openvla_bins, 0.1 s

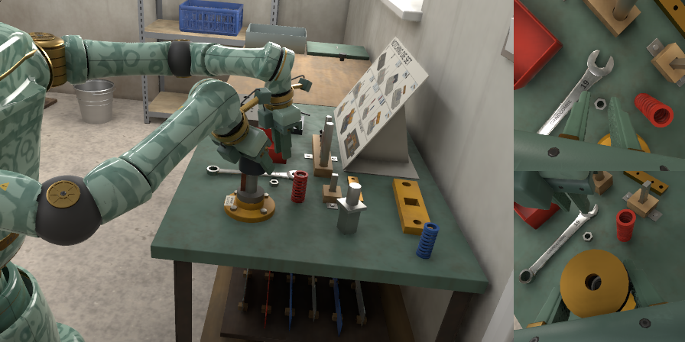R -2 -18 922, 34 46 82, 78 35 -52, 58. L 59 -48 1037, 11 82 57, 47 46 -75, 24. Base. Camera 535, 7 -88 -48

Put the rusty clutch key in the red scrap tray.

130 126 117 128 128 128 110 125 127 124 129 134 127 54 128 128 128
